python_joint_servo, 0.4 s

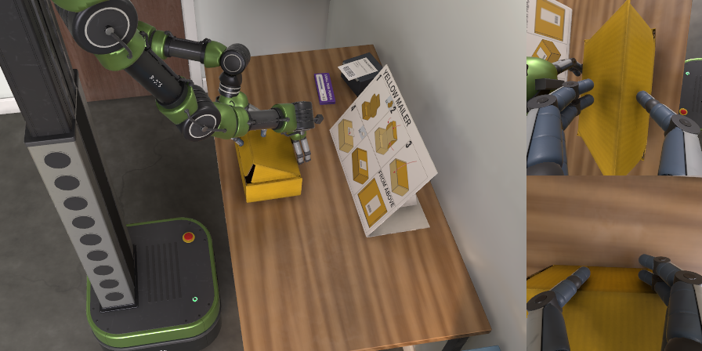R joints -21 19 48 44 -59 78, 533 13 69, 14 1 -99, 15 -99 1, 65, tips 0 -42 145, 12 40 147, -12 40 147. L joints -22 -12 99 24 -94 9, 390 15 156, 41 -42 -81, -90 -1 -44, 57, tips 0 39 146, 12 -35 147, -12 -35 147. Torso joints 838. Base. Camera 230 -1137 1445, 10 61 -79, 99 -16 0
right.servo_j([-0.361, 0.335, 0.839, 0.769, -1.028, 1.363])
right.gripper.move(0.065)
right.move_thumb(0.000, -0.042, 0.145)
right.move_index(0.012, 0.040, 0.147)
right.move_middle(-0.012, 0.040, 0.147)
left.servo_j([-0.381, -0.201, 1.719, 0.413, -1.646, 0.157])
left.gripper.move(0.057)
left.move_thumb(0.000, 0.039, 0.146)
left.move_index(0.012, -0.035, 0.147)
left.move_middle(-0.012, -0.035, 0.147)
torso.move(0.838)
base.move(0.000, 0.000, 0.000)

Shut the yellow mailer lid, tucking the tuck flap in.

right.servo_j([-0.362, 0.332, 0.839, 0.765, -1.030, 1.359])
right.gripper.move(0.066)
right.move_thumb(0.000, -0.042, 0.146)
right.move_index(0.012, 0.041, 0.147)
right.move_middle(-0.012, 0.041, 0.147)
left.servo_j([-0.420, -0.254, 1.688, 0.369, -1.442, 0.122])
left.gripper.move(0.052)
left.move_thumb(0.000, 0.034, 0.146)
